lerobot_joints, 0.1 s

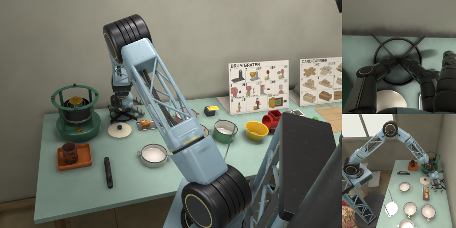R joints 30 53 -19 93 21 12 87, 655 -604 807, 20 -39 -90, -83 -55 6, 10, tips 0 -19 176, 30 112 167, 0 15 178, -30 108 171. Torso joints 485. Base. Camera 100 451 1695, 20 -77 -60, -94 -32 10
{"j1.pos": 30.3, "j2.pos": 52.6, "j3.pos": -18.6, "j4.pos": 92.7, "j5.pos": 21.4, "j6.pos": 12.1, "j7.pos": 87.1, "grip.pos": 7, "thumb_x.pos": 0.0, "thumb_y.pos": -18.7, "thumb_z.pos": 175.7, "index_x.pos": 30.3, "index_y.pos": 112.0, "index_z.pos": 167.4, "middle_x.pos": 0.0, "middle_y.pos": 14.9, "middle_z.pos": 177.9, "ring_x.pos": -30.3, "ring_y.pos": 107.5, "ring_z.pos": 170.6, "t1.pos": 484.7, "forward.pos": 0.0, "left.pos": 0.0, "turn_left.pos": 0.0}

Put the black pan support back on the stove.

{"j1.pos": 30.2, "j2.pos": 52.5, "j3.pos": -18.6, "j4.pos": 92.8, "j5.pos": 21.4, "j6.pos": 12.2, "j7.pos": 87.1, "grip.pos": 0, "thumb_x.pos": 0.0, "thumb_y.pos": -12.9, "thumb_z.pos": 173.4, "index_x.pos": 30.3, "index_y.pos": 106.0, "index_z.pos": 171.4, "middle_x.pos": 0.0, "middle_y.pos": 4.5, "middle_z.pos": 173.8, "ring_x.pos": -30.3, "ring_y.pos": 109.3, "ring_z.pos": 169.0, "t1.pos": 484.8, "forward.pos": 0.0, "left.pos": -0.2, "turn_left.pos": 0.0}
